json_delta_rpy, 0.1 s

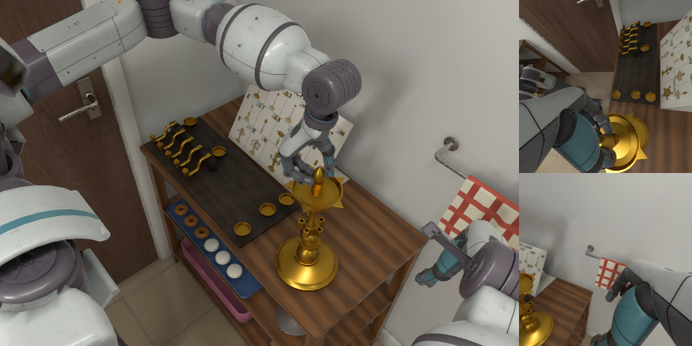R 564 -504 444, 0 36 -93, 100 2 1, 43, tips 21 15 153, 22 101 155, 9 55 93. L 602 -186 381, 27 -37 -89, 54 -71 46, 24, tips 22 -35 153, 34 -80 154, 8 -79 154. Base. Camera 61 -608 1117, 44 51 -74, 76 -65 0

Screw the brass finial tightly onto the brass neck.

{"right": {"grip": 0.35}, "left": {"grip": 0.07}}
